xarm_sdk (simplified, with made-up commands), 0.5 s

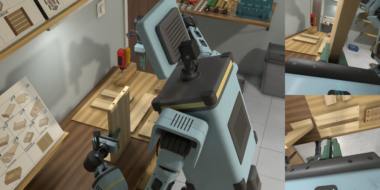R 380 -232 359, 1 0 -100, 0 -100 0, 6. L 391 72 175, 0 -100 1, -100 0 0, 18. Base. Camera -205 1207 1281, 31 -75 -58, -92 -38 0
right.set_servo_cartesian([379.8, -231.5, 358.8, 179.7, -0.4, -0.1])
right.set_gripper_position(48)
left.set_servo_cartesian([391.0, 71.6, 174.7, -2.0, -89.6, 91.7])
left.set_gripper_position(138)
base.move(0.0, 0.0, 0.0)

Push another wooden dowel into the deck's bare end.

right.set_servo_cartesian([380.4, -121.0, 394.9, 179.9, -0.4, -0.1])
right.set_gripper_position(2)
left.set_servo_cartesian([391.6, 73.2, 171.8, 17.8, -89.0, 72.0])
left.set_gripper_position(0)
base.move(0.1, 0.0, 0.0)
